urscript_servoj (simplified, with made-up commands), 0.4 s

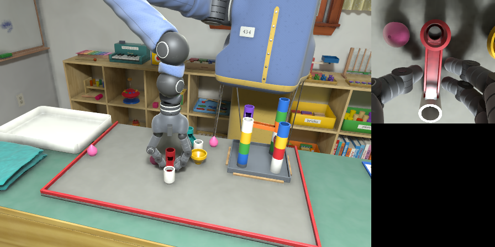R joints 106 28 -122 108 -63 6 51, 720 -120 49, 0 0 -100, -45 89 0, 28, tips 0 -26 176, 15 25 178, -15 23 178. Torso joints 632. Base. Camera 1354 229 548, -81 -38 -44, -44 90 3
servoj([1.8494, 0.4922, -2.1254, 1.8901, -1.1007, 0.0974, 0.8824])
rq_move(208)
set_thumb([0.000, -0.026, 0.176])
set_index([0.015, 0.025, 0.178])
set_middle([-0.015, 0.023, 0.178])
set_torso([0.632])
set_base([0.000, 0.000, 0.0000])

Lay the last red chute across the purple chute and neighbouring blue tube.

servoj([1.8412, 0.4924, -2.1263, 1.8897, -1.0956, 0.0868, 0.8818])
rq_move(223)
set_thumb([0.000, -0.025, 0.177])
set_index([0.015, 0.019, 0.179])
set_middle([-0.015, 0.016, 0.178])
